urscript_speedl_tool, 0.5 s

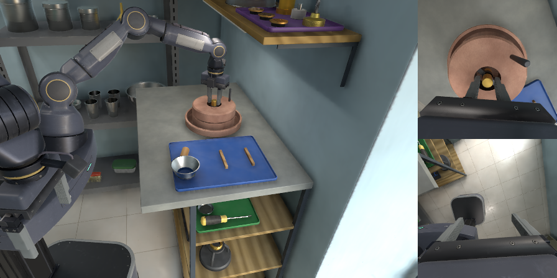R -276 423 341, 0 100 0, -5 0 -100, 110. L 42 545 1103, 0 100 0, 88 0 -47, 32. Camera 653, 2 56 83, 100 -3 0

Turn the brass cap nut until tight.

speedl(in_tool([0.000, 0.000, 0.000, 0.00, 0.00, 0.00]), a=5) # right
rq_move(0) # right
speedl(in_tool([0.001, 0.000, 0.000, 0.00, 0.00, -1.57]), a=5) # left
rq_move(181) # left
